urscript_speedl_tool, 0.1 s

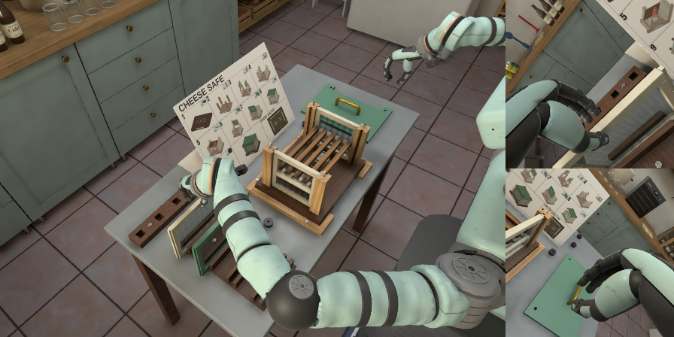R 409 642 897, 0 100 0, -75 0 67, 18, tips 13 24 104, 20 54 106, 5 54 105. L -143 752 544, 0 100 -1, 80 0 -60, 23, tips 12 -22 105, 20 -57 105, 5 -58 105. Base. Camera 917, 0 76 65, 100 0 0

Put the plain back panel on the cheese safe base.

speedl(in_tool([0.000, 0.000, 0.000, 0.00, 0.00, 0.00]), a=5) # right
rq_move(197) # right
set_thumb([0.000, 0.000, 0.000]) # right
set_index([0.000, 0.000, 0.000]) # right
set_middle([0.000, 0.000, 0.000]) # right
speedl(in_tool([0.002, 0.000, 0.046, 0.00, 0.00, 0.00]), a=5) # left
rq_move(185) # left
set_thumb([0.000, 0.000, 0.000]) # left
set_index([0.000, 0.000, 0.000]) # left
set_middle([0.000, 0.000, 0.000]) # left
set_base([0.000, 0.000, 0.00])
